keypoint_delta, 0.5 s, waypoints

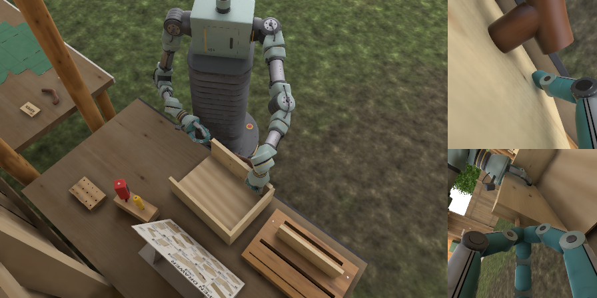R -56 1268 825, 71 9 -70, -7 100 6, 0, tips 0 -4 143, 6 5 142, -6 5 142. L 172 1320 601, 0 100 -1, 70 0 72, 10, tips 0 20 146, 4 -9 140, -5 -9 140. Base. Camera 2141, 2 86 52, 100 -2 0

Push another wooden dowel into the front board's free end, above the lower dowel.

R516500484500496500500504500t500512492i487491491m513491490 L499516503523501524477500476t500455464i468525460m533525459 B500500500
